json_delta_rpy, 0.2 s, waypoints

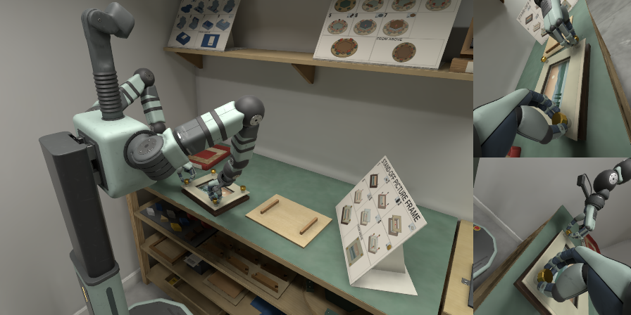R 365 -103 930, 1 0 -100, 2 100 0, 19, tips 13 23 104, 20 54 105, 5 54 105, -8 36 47. L 370 112 932, 0 2 -100, -76 64 1, 19, tips 14 -23 104, 20 -54 105, 5 -54 104, -8 -37 47. Base. Camera -276 -909 1617, 62 65 -43, 72 -69 -1

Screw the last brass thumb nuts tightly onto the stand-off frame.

{"right": {"position": {"x": 1.0, "y": 0.7, "z": 0.5}, "rotation": {"roll": 0.0, "pitch": 0.1, "yaw": -24.0}, "grip": 0.04, "thumb": {"thumb_x": 2.0, "thumb_y": 13.1, "thumb_z": -3.0}, "index": {"index_x": -1.1, "index_y": -5.8, "index_z": -2.0}, "middle": {"middle_x": -0.3, "middle_y": -5.0, "middle_z": -1.7}, "ring": {"ring_x": 0.0, "ring_y": 0.0, "ring_z": -0.1}}, "left": {"position": {"x": 1.8, "y": 0.4, "z": -1.4}, "rotation": {"roll": -0.6, "pitch": 0.4, "yaw": -24.0}, "grip": 0.05, "thumb": {"thumb_x": -1.6, "thumb_y": -17.9, "thumb_z": -5.3}, "index": {"index_x": -1.2, "index_y": 7.4, "index_z": -2.2}, "middle": {"middle_x": -0.1, "middle_y": 6.8, "middle_z": -1.6}, "ring": {"ring_x": 0.0, "ring_y": -0.1, "ring_z": 0.0}}, "base": {"forward": 0.0, "left": 0.1, "turn_left": 0.0}}
